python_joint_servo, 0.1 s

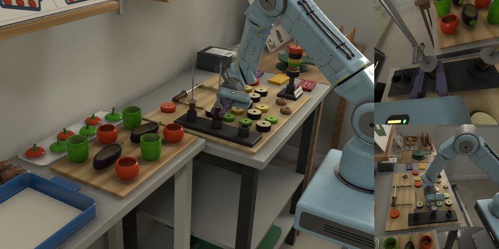R joints 11 47 -15 111 35 107 -16, 511 1 81, 2 94 -35, 100 -2 0, 17. Torso joints 465. Camera -20 1098 636, 45 -78 -45, -86 -51 2
arm.servo_j([0.187, 0.823, -0.267, 1.935, 0.610, 1.866, -0.285])
arm.gripper.move(0.017)
torso.move(0.465)

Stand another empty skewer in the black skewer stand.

arm.servo_j([0.188, 0.838, -0.265, 1.933, 0.617, 1.858, -0.293])
arm.gripper.move(0.000)
